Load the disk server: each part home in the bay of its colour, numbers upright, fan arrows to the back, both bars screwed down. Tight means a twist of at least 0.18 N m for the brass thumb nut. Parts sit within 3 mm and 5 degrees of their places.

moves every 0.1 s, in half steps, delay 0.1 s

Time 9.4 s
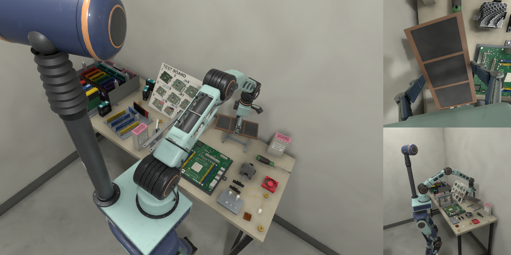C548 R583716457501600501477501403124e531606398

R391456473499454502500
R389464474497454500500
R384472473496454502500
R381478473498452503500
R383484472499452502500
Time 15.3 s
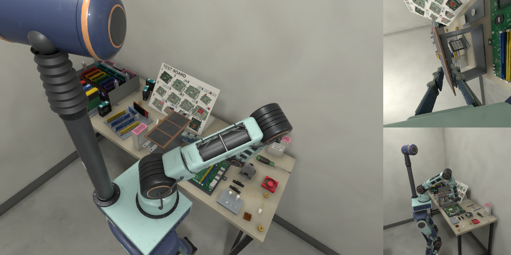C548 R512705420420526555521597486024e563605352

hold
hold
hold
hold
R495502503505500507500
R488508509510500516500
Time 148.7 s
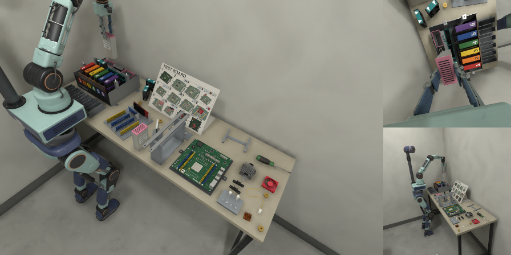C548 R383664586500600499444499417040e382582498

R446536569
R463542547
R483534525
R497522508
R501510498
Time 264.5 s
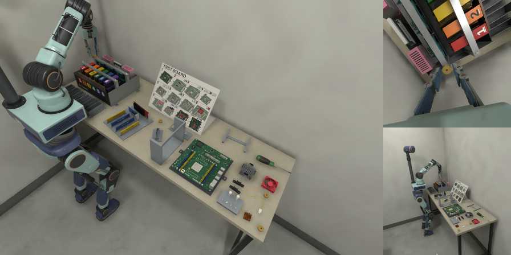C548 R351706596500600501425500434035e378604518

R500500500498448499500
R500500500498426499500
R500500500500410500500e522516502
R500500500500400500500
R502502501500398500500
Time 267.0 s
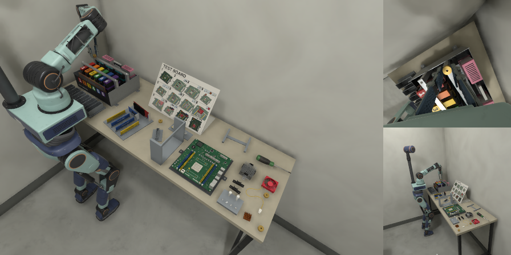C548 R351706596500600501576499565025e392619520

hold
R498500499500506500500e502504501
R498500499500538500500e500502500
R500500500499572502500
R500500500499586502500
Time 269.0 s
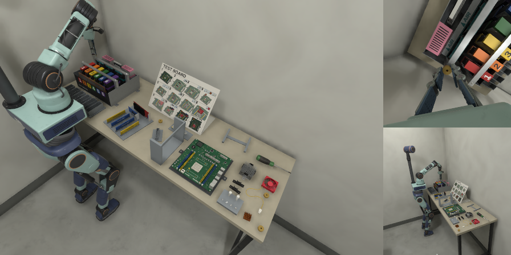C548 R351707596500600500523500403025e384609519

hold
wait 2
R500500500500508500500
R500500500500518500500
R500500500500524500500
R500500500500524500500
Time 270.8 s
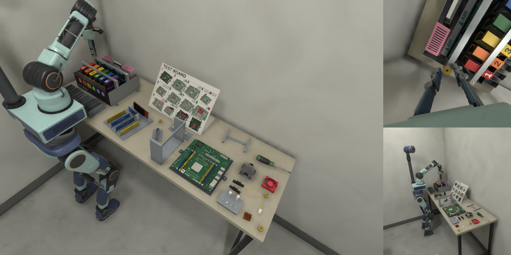C548 R351707596500600500517500402035e383609519

R502464497e503484490
R508466493500496500507e507482488
R526476477500486500500
R549490457500476500500
R570498440500460500500
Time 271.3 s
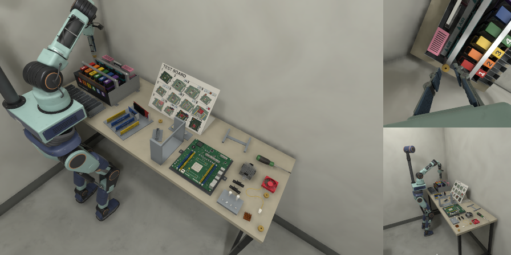C548 R354699593500600500522500402042e386604515

R585500427498446499500e576472438
R590500421497436500500
R593500420497430500500
R590502421500424500500e572484421
R590502421500420500500e571494419
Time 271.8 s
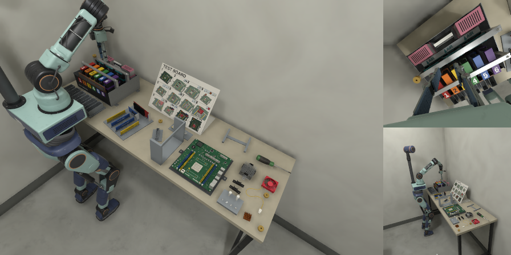C548 R376699574501600500568500426042e405596498

R592504417498418499500e568500416
R591506419498416499500e564506415
R589506422498416499500e558512416
R593508420498414499500e555518411
R593508420498414499500e549522409
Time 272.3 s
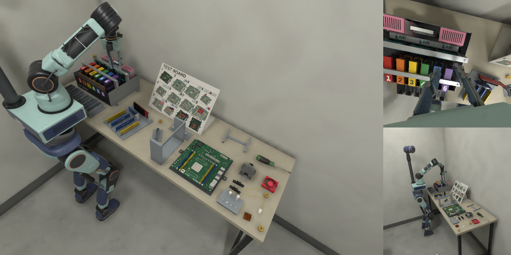C548 R401700552501600501600499495042e424596473

R590510421498416499500e543526409
R590512421498420499500e539530408
R591514419498422499500e531532408
R590516421498428499500e523534412
R590520421498434499500e518536415
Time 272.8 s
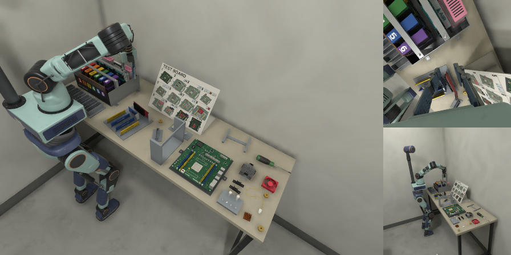C548 R426703530500600501574499567042e435603447

R589522422500440500500e513536419
R589524422500448500500e508534425
R588530424500470497500e503532434
R588538424e500530442
R584544426498498499500e500532452
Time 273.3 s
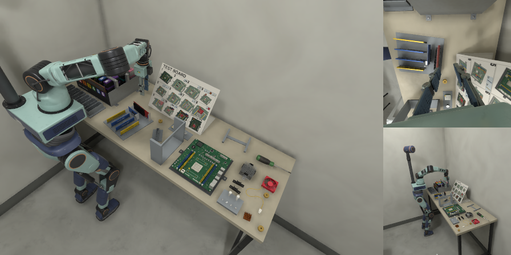C548 R451709508500600501534499594042e439613424

R581552429e502536458
R571568439e506542469
R558578449e509548479
R536578467e509544489
R517566485e508536499
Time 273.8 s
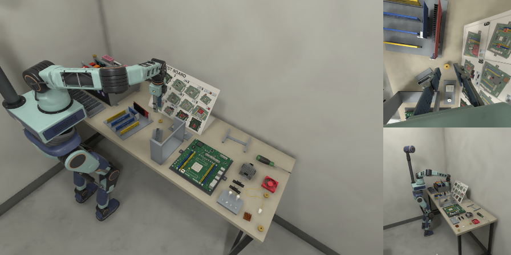C548 R471726490499600501533499595042e440625414

R505548497e508526506
R502530501e505516504
R500512503
R500504500
hold
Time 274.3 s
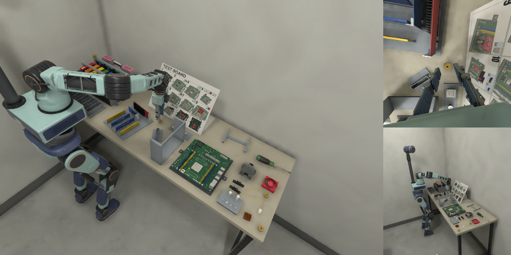C548 R474737488500600501533499595042e442631414

hold
hold
R502512501
R503526500
R503534500
R502534501
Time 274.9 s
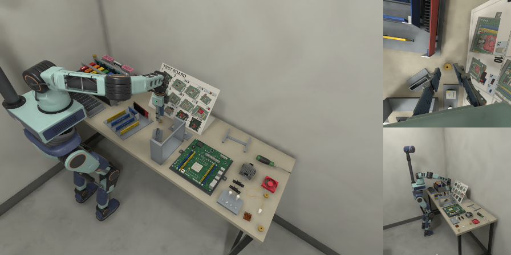C548 R474740488500600501533499594042e442633415

R499532502
R500522500
R500510500
R500504500
hold
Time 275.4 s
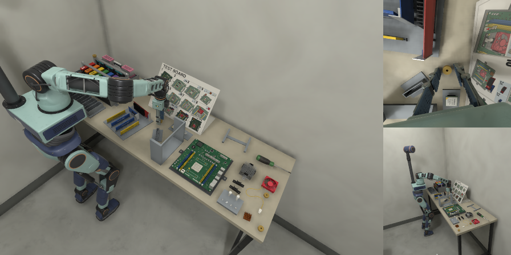C548 R474747488500600501533499594042e443636417

R500500500500500500475
hold
hold
hold
hold
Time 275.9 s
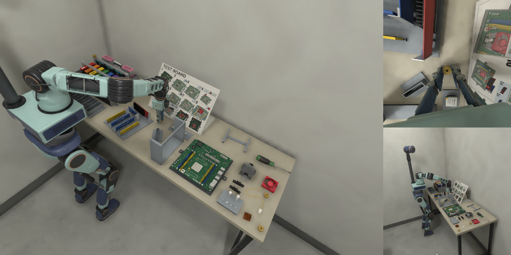C548 R474747488500600501533499594025e443636417

hold
hold
R500500500500500500490
hold
hold
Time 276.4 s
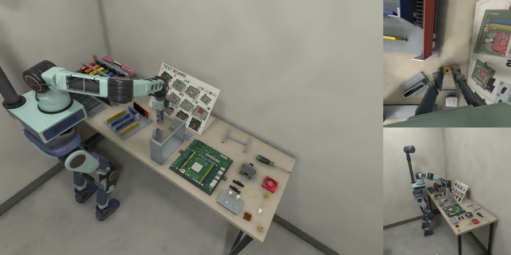C548 R474747488500600501533499594024e443636417

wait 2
R500484500e498496496
R500464500e495484491
R500436500e490464487
R500410500e485448486
R498390499500496500500e481440485
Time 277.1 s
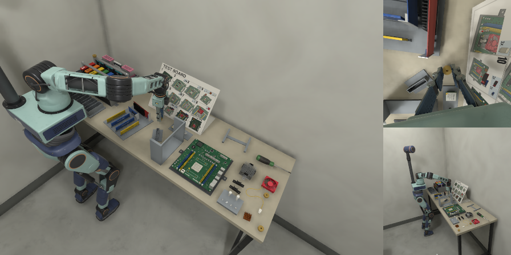C548 R474739488500600501533499594024e442632415

R496382502499492502500e479438488
R479386514499482502500e480442497
R458398528499470502500e482448504
R433420544500462500500e487456513
R413442556500458500500e494466521
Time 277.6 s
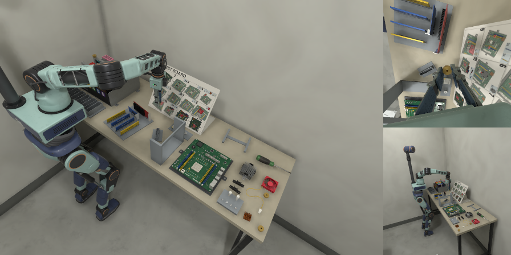C548 R469709491501600501519499598024e437616413

R401464565499454502500e501478534
R397480567500452503500e508490545
R395492570502450501500e512496550
R393498571502446501500e515500562
R392500570500444500500e516504571
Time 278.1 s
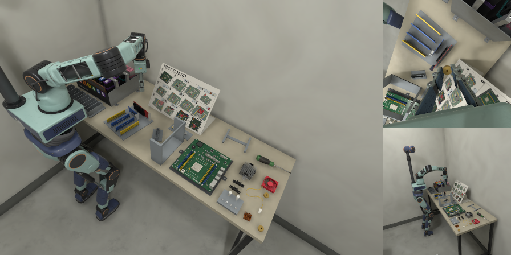C548 R443699508501600501476499597024e437610422

R392500570500444500500e514506579
R396500568502444501500e509508586
R396500568500442503500e505510591
R393498569500442503500e500512597
R393498569502442501500e494514602
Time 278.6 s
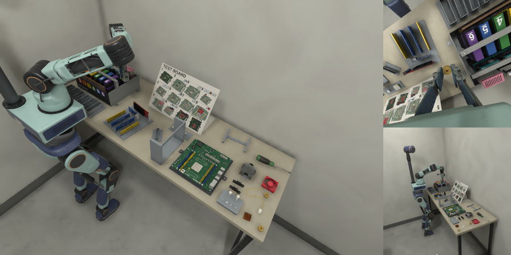C548 R413699527501600500428500570024e440611446

R396500568502444501500e484514605
R393500569500444500500e477518611
R396500568500446500500
R393500569502446501500
R394500567502448501500e451518601
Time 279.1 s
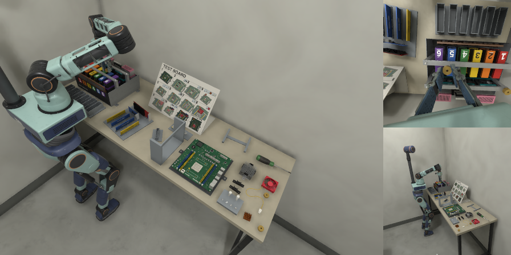C548 R384699547500600500403501522024e434615476

R394498567503450500500e445524599
R396500568503454500500
R396500568502456501500
R401500565502462501500e426520579
R413500556502470501500e431520565
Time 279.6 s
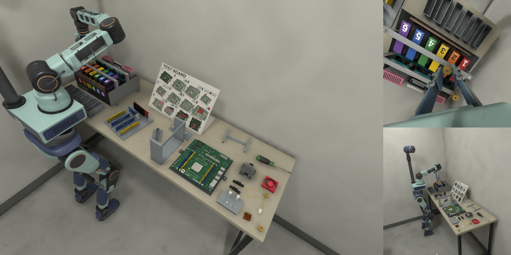C548 R354699565501600500403500476024e416620504

R429502546502476501500e442516548
R451506533503484500500e457510532
R476512517503492500500e480510515
R492516507
R500512500
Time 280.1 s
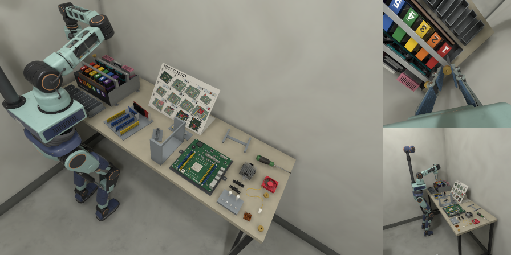C548 R337700576501600500410501457024e401624517

hold
hold
hold
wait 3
R502504501499498502500
R504508501
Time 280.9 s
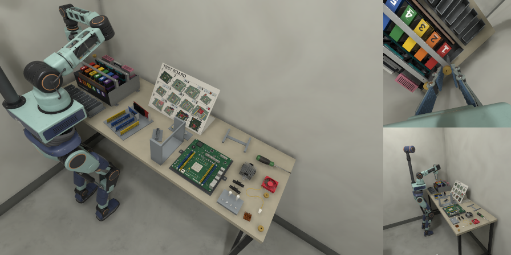C548 R337702576501600501410501457024e402625517

R503510500
R501510498
R500510500
R500510500
hold
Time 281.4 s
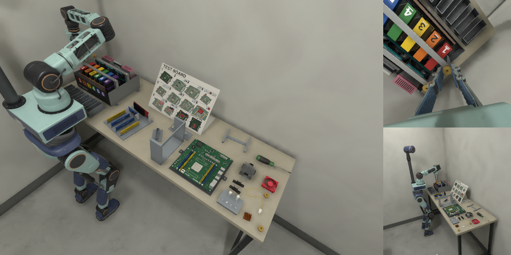C548 R338704576500600500410500456024e402626517

hold
hold
R500500503500530500500
R500500503500564500500e497494500
R500500503500590500500
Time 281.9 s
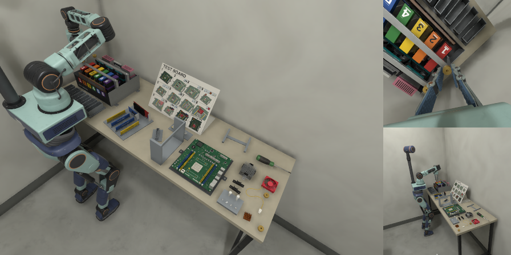C548 R338705576500600500407500464024e402626517

R500500503500610500500e494482498
R500500503498618499500
R500500503498618499500e490476497
R500500503498618499500
R502500501500618497500e488474496
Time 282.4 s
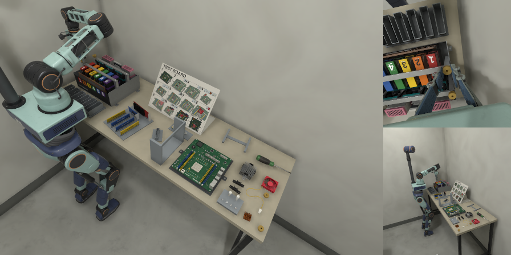C548 R338705576499600500419500559024e400621516

R502500501500618497500
R502500501498620499500e485472496
R502500501498618499500
R502500501498618499500e482472496
R502498501498618499500
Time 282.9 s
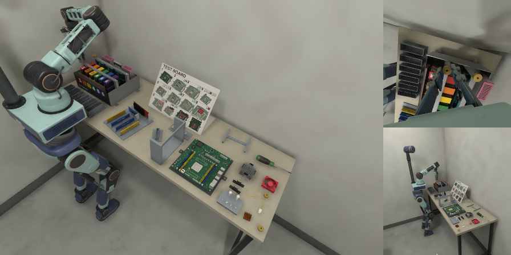C548 R338705576500600500517500599024e397613515

R502498501498620499500e480474497
R502498501498620499500
R502498501500618500500
R502498501500618500500e479472494
R502498501500618500500
